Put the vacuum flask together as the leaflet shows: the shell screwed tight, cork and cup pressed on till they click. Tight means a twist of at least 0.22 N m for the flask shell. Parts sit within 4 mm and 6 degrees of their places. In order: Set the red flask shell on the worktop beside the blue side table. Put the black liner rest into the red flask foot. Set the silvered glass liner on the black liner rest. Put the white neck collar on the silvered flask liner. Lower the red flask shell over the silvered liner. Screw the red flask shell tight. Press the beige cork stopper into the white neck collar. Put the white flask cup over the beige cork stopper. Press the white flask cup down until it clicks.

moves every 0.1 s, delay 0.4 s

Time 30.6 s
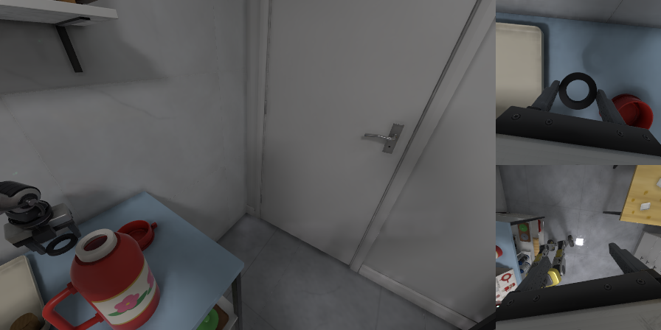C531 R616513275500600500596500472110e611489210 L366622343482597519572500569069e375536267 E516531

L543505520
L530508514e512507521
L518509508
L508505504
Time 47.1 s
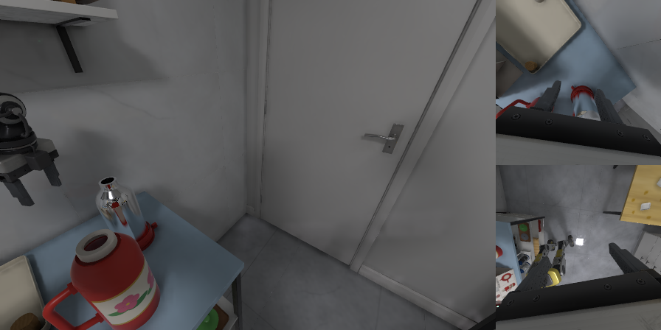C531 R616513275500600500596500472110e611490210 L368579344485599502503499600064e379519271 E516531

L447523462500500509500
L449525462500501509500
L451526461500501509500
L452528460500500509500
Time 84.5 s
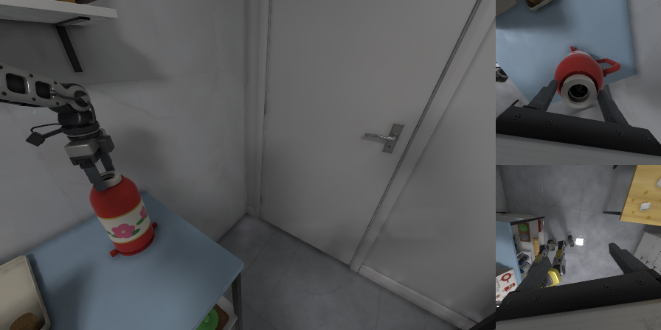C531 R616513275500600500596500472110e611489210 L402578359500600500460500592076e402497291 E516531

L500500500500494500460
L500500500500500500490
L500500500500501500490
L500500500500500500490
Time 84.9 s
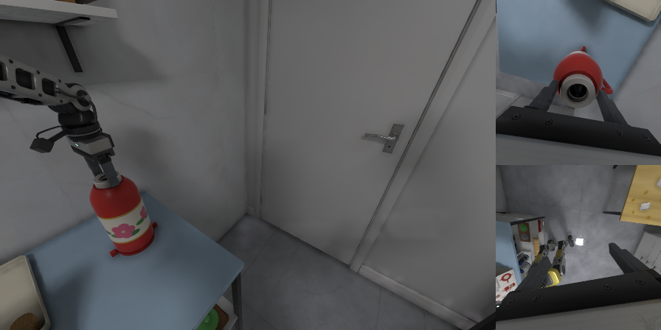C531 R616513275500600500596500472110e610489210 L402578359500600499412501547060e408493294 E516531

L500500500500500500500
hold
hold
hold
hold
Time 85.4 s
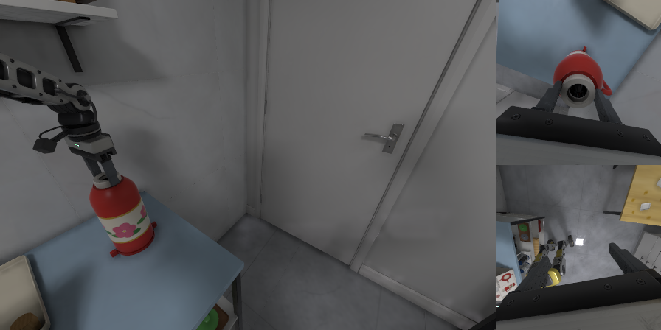C531 R616513275500600500596500472110e611489210 L402578359500600499409500542061e408493294 E516531

L500503500500512500500
L500506500500525500500
L500507500500540500500
L500507499500551500500
L500507499500556499500
L500507499500557499500
L500507499500557500500
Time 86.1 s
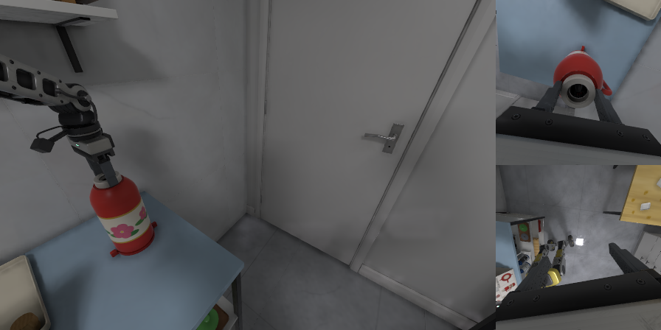C531 R616513275500600500596500472110e610489210 L402578359500600499418500557061e407494294 E516531

L500507498500557500500e485515497
L500507498499557500500e485516497
L500507498499557500500e487515497
L500507498499557499500e490513498
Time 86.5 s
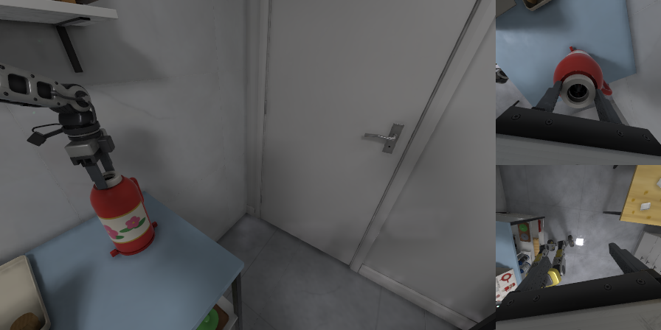C531 R616513275500600500596500472110e611489210 L402578359500600500481500598061e401498292 E516531

L499507497499557499500
L499507497499557500500
L498507499500557500500
L498507499500557500500
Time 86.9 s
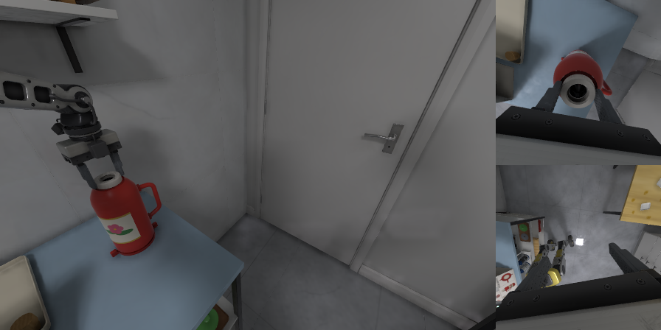C531 R616513275500600500596500472110e611490210 L402579359500600500560500580061e396503290 E516531

L497507499500557500500
L497507499499557500500
L497507499499557500500
L497508499500557500500
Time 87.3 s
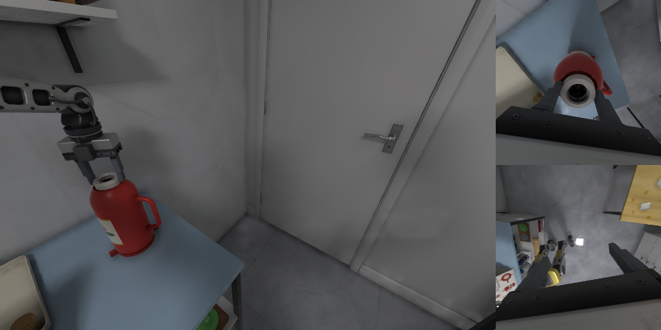C531 R616513275500600500596500472110e610490210 L403579359500600500599500510061e393507290 E516531

L497508499500557500500
L496508500500557500500
L496508500500557501500
L496508500500557501500e496510500
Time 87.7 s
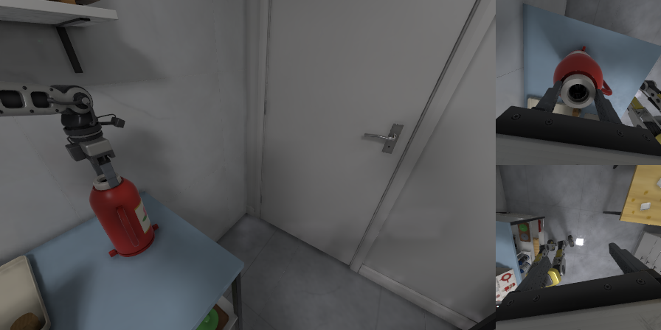C531 R616513275500600500596500472110e610490210 L403579359500600500575500434061e391510289 E516531

L497508501500557501500e496510500
L498507500499557500500
L498508500500557500500
L499508501500557500500
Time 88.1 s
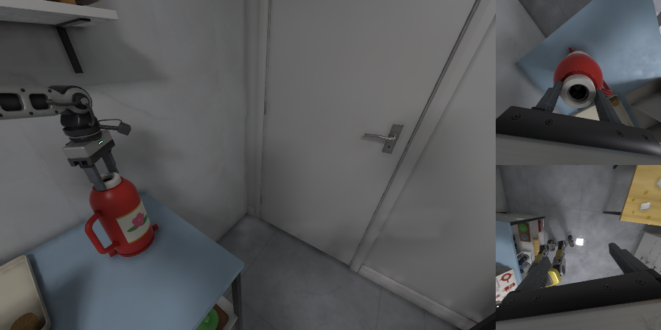C531 R616513275500600500596500472110e610490210 L403579359501600500502500400061e389513289 E516531

L499507501500555500500
L499505501500545500500
L500503501500533500515
L500502501500519500500
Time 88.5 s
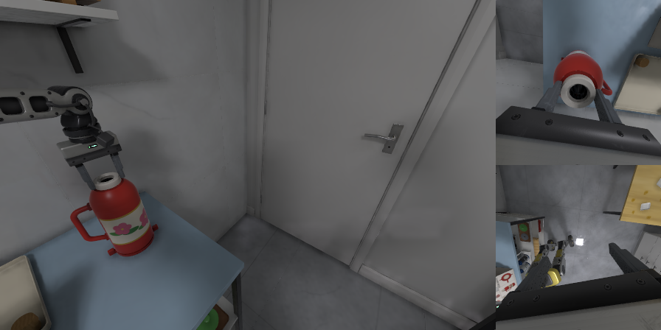C531 R616513275500600500596500472110e610490210 L402579359500600500428500431061e388516289 E516531

hold
hold
hold
hold
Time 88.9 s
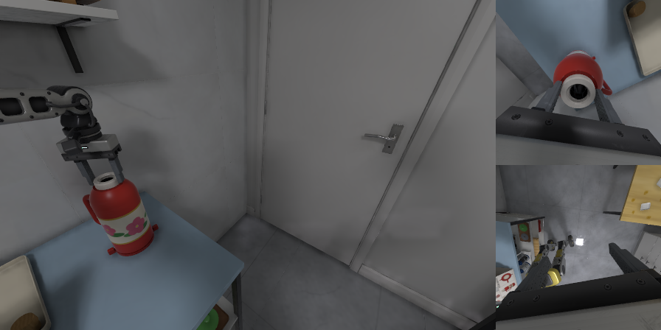C531 R616513275500600500596500472110e611490210 L402579359500600500401500489069e388516289 E516531

L500499500500489500500
L501498500501475500500
L501498500501460500500e500499500
L500499500500450500500
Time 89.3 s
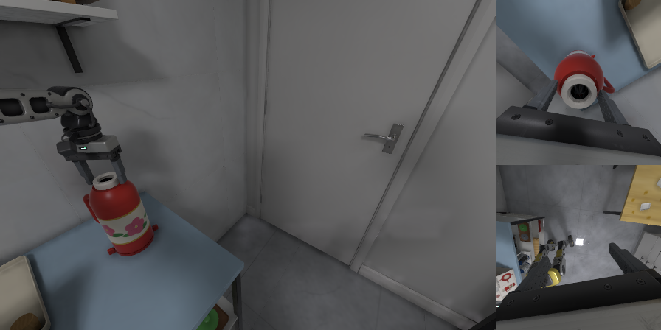C531 R616513275500600500596500472110e611490210 L402580359500600500400500496076e388517289 E516531

L499500501500445500500
L500500501500443500500
L501500500500443499500e501498500
L500500499500443499500
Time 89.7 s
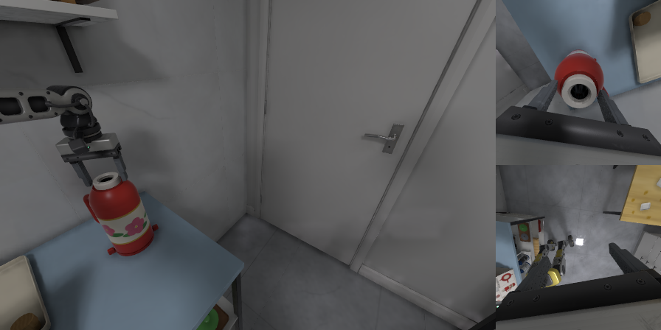C531 R616513275500600500596500472110e611490210 L403579359500600500407500463076e388516288 E516531

L500501500500443500500
L500500500500444500500
L500500500500444500500
L500500500500443500500e501497500
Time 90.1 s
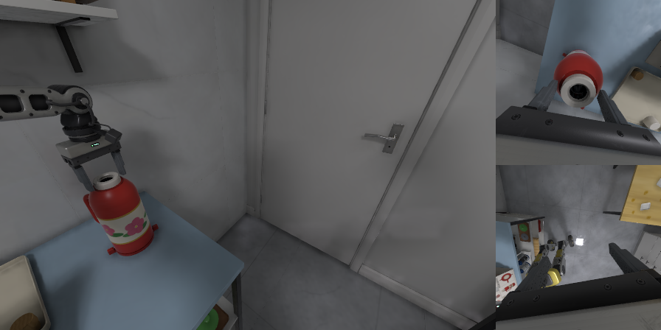C531 R616513275500600500596500472110e611489210 L403579359500600500463500407076e389514289 E516531

L500500500500443500500
L500500500500444500500
L500500500500444500500
L500500500500443500500
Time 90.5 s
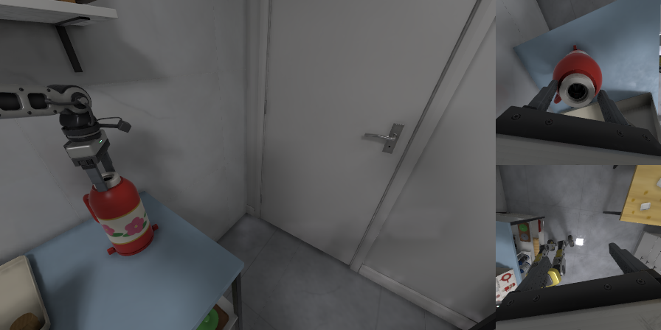C531 R616513275500600500596500472110e610489210 L403579359500600500543500410076e390512288 E516531

L500500500500443500500
L500500500500443500500
L500500500500443500500
L500500500500445500500
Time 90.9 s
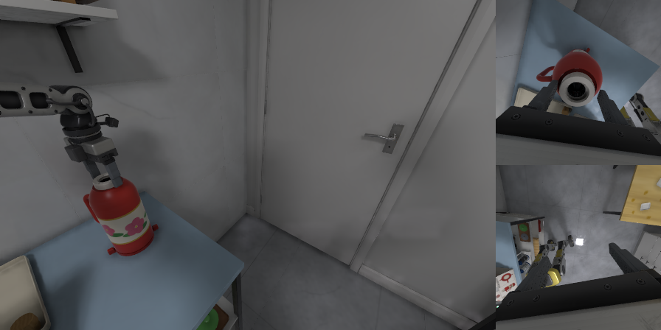C531 R616513275500600500596500472110e611490210 L403579359500600500596500471076e391510289 E516531

L500500500500455500500
L500500500500467500460
L500500500500482500460
L500500500500494500460
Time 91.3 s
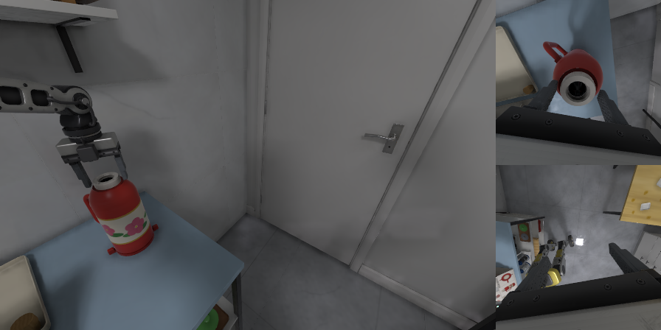C531 R616513275500600500596500472110e611490210 L403579359500600500586500552076e394506289 E516531

L500500500500500500490
L500500500500501500490
L500500500500500500490
hold
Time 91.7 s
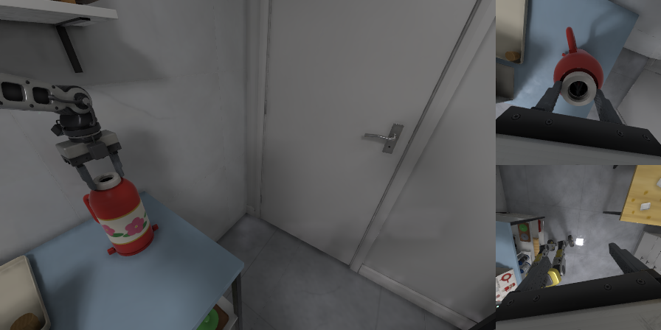C531 R616513275500600500596500472110e611490210 L402579359500600500550500586061e396503290 E516531

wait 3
L500506500500508500500
L500512500500519500500
L500513500500534500500e491514500
L500513500500547499500
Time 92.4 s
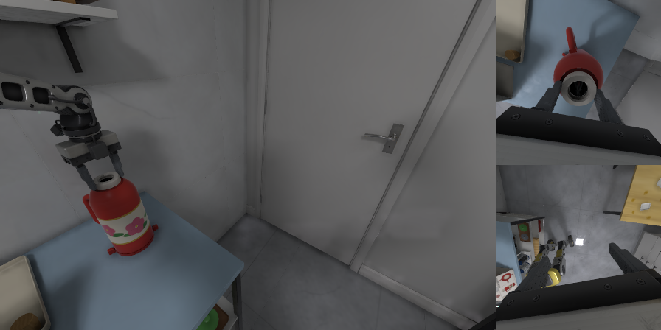C531 R616513275500600500596500472110e611490210 L403579359500600500550500587061e396503290 E516531

L500513500499554499500
L500513500499555499500
L500513500499555499500
L500513500499555500500
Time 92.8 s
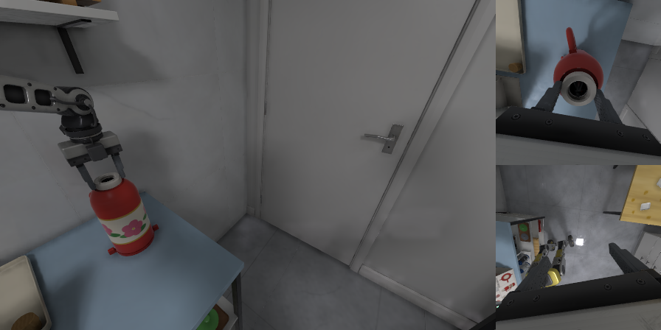C531 R616513275500600500596500472110e610490211 L402579359499600501571500571061e394505291 E516531

L500514500499555500500
L500514500499555500500
L501514500499555500500
L501514500499555500500
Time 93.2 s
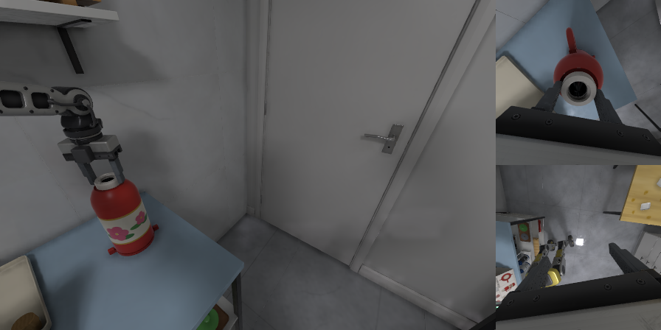C531 R616513275500600500596500472110e611490211 L402579359500600501600500500061e392509290 E516531

L500514499499555500500
L500514499499555500500
L500514499499555500500e495513500
L500514499499555500500
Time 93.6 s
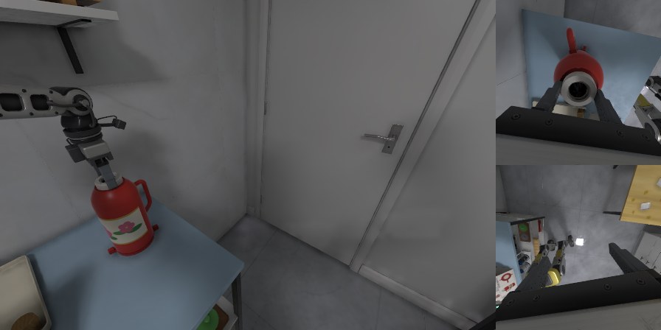C531 R616513275500600500596500472110e611490211 L402580360500600501570501429061e390512290 E516531

L500514498499555500500
L500514498499553500500
L500514498499541500500
L499514498499529500500
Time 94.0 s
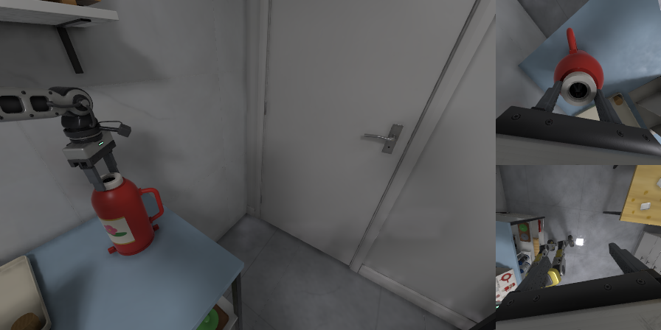C531 R616513275500600500596500472110e611490211 L402579360500600501498501400061e389514289 E516531

L499518497498522500500
L500521497498520500500
L499521496498518500500
L498520496498517499500
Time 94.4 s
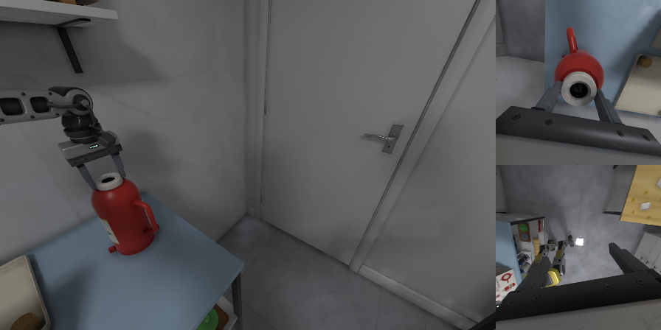C531 R616513275500600500596500472110e610490210 L402580360500600502433501426061e388516289 E516531

L498518496498517499500
L498517496498518499500
L497517496498519499500
L497516497498518500500
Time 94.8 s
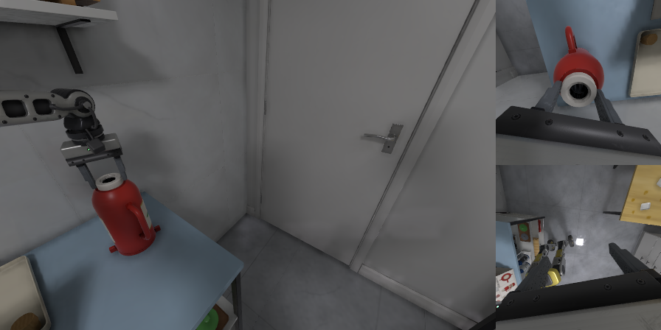C531 R616513275500600500596500472110e610490211 L403580360499600502414500448062e388516290 E516531

L497516497498512500500
L497516497498506500500
hold
hold
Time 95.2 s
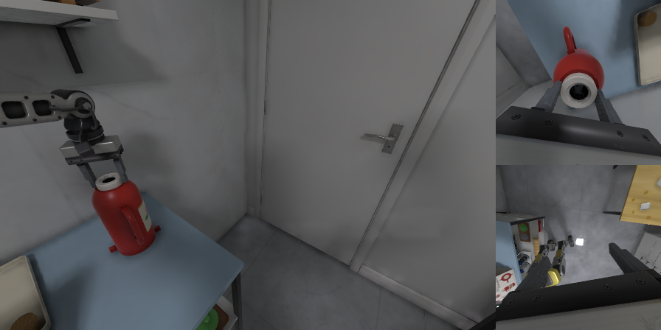C531 R616513275500600500596500472110e610490211 L403581360500600502404500471061e388517289 E516531

L496518497498509500500
L496520497498516500500
L496520497498519500500
L496520497498518500500
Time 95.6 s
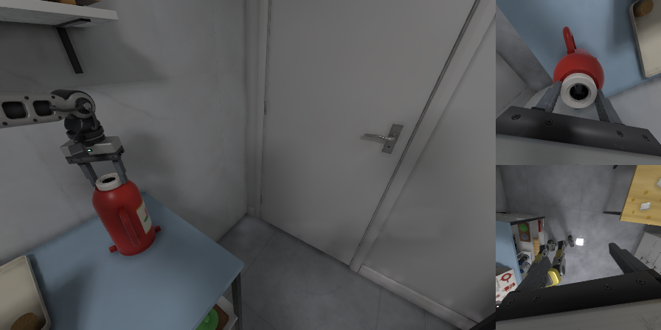C531 R616513275500600500596500472110e610490211 L403581360500600502402500480061e388517290 E516531

L496520498498512500500
L496520498498506500500
hold
hold
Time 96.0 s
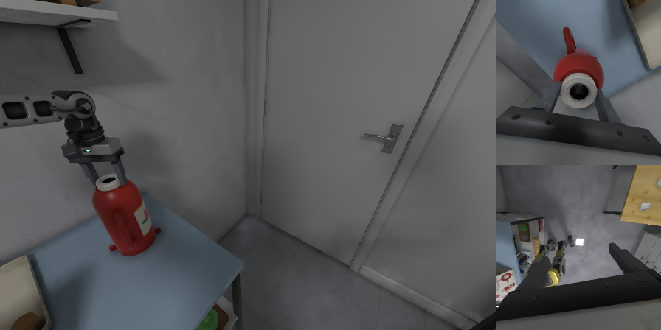C531 R616513275500600500596500472110e610490211 L403581360500600502400500497061e388517290 E516531

L496508498e497506498
L496498498
L497495498
L499495499499500500517
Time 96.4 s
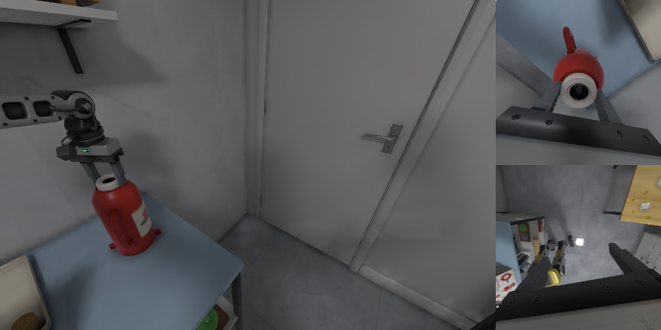C531 R616513275500600500596500472110e610490211 L403581360500600502400500506061e388517290 E516531

L501495499500500500500
hold
hold
L500500500
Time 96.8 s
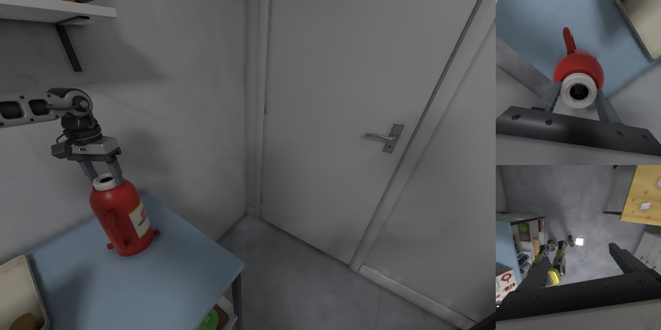C532 R616513275500600500596500472110e611489210 L403581358500600500400500508061e388518288 E516531

L500494500
L501485500
L504475501500497500500
L510469501500491500500
